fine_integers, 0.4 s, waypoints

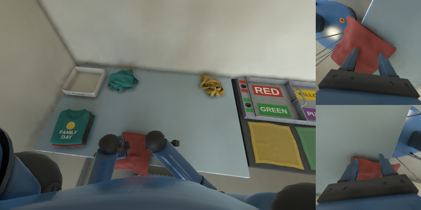R 305 36 99, 18 0 -98, -94 -31 -17, 57. L 276 196 98, 18 0 -98, 93 34 17, 57. Base. Head 6 58. Camera 98 7 840, 53 6 -85, 10 -99 0
30500,3603,9879,-24490,17844,-2170,5739,27588,19595,9767,17217,24424,1511,5721,0,0,0,1045,10129

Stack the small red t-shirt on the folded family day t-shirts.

30525,3611,9909,-24500,17833,-2162,5739,27610,19571,9762,17215,24425,1511,5721,-374,265,1,1047,10129
